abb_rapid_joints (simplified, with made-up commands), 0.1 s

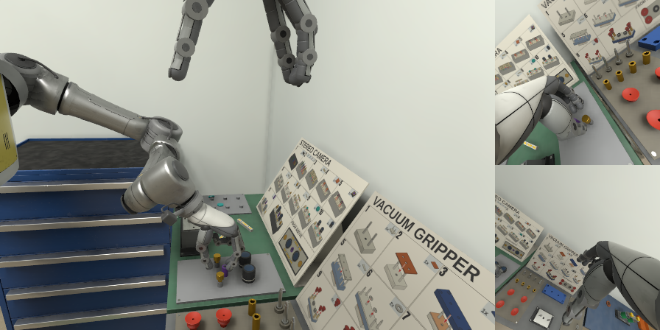R joints 81 84 -40 99 -93 92 -146, 569 -336 498, 0 0 -100, 100 0 0, 104, tips 9 -10 133, 25 112 135, 7 113 135, -11 113 131. L joints 63 21 -83 107 26 -91 100, 581 -74 63, 0 0 -100, -100 0 0, 28, tips 15 -29 134, 26 -73 136, 7 -73 135, -11 -43 72. Torso joints 793. Base. Camera 516 -672 509, 19 93 -32, 98 -19 4
T_ROB_R: MoveAbsJ [81.3,84.4,-39.8,98.5,-93.1,92.3,-145.8], v10, fine, tool0;
T_ROB_R: g_MoveTo 103.7;
T_ROB_R: Set_thumb [8.8,-10.0,133.1];
T_ROB_R: Set_index [24.9,112.3,134.9];
T_ROB_R: Set_middle [6.5,112.7,135.3];
T_ROB_R: Set_ring [-11.4,113.1,131.3];
T_ROB_L: MoveAbsJ [63.3,21.3,-82.5,106.6,26.3,-90.8,99.5], v10, fine, tool0;
T_ROB_L: g_MoveTo 28.0;
T_ROB_L: Set_thumb [15.0,-28.7,133.9];
T_ROB_L: Set_index [25.7,-72.8,135.5];
T_ROB_L: Set_middle [6.6,-72.9,134.8];
T_ROB_L: Set_ring [-10.6,-43.5,71.8];
Set_torso [792.6];
Set_base [0.0,0.0,0.0];

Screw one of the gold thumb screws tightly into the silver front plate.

T_ROB_R: MoveAbsJ [81.4,84.4,-39.8,98.5,-93.1,92.4,-145.8], v10, fine, tool0;
T_ROB_L: MoveAbsJ [63.4,21.3,-83.5,105.8,26.2,-89.7,100.1], v40, fine, tool0;
T_ROB_L: Set_thumb [15.1,-28.4,134.0];
T_ROB_L: Set_index [25.6,-72.3,136.0];
T_ROB_L: Set_middle [6.6,-73.0,134.8];
T_ROB_L: Set_ring [-10.6,-43.8,71.6];
